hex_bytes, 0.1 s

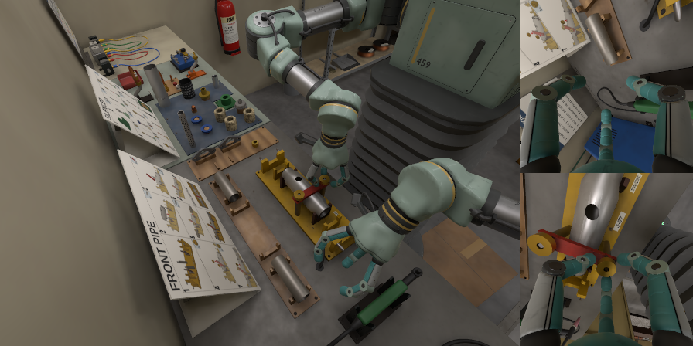R 147 573 447, 0 100 0, 91 0 42, 37, tips 0 -27 147, 23 13 146, -23 13 147. L 122 522 176, -52 82 -24, 67 57 48, 68, tips 0 42 147, 36 -21 147, -36 -21 147. Base. Camera 687, -5 76 64, 100 7 0

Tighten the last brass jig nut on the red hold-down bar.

7F98067FC7FA802588BC4800800800800800800800800800800800800800800800858800800800800800800800800800800800800
